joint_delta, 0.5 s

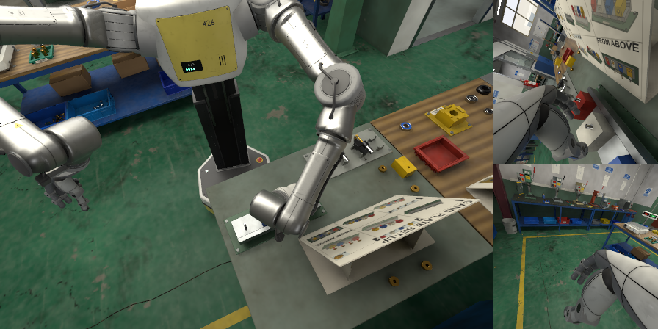R joints 116 71 -125 108 -93 90 -3, 541 -402 337, 35 -12 -93, -49 -87 -7, 51, tips 13 17 134, 26 84 135, 7 84 136, -11 43 71. L joints 82 32 -105 63 -80 102 -40, 559 181 114, -40 -9 -91, 23 -97 0, 54, tips 13 -16 134, 25 -86 136, 7 -86 136, -11 -44 71. Torso joints 839. Base. Camera 886 42 880, -55 3 -84, 18 98 -9

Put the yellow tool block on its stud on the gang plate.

R500500500500500500500499t500500500i500501500m500500500r500500499 L543664491715439455593504t500502499i500498500m500498500r500500499 B500500500
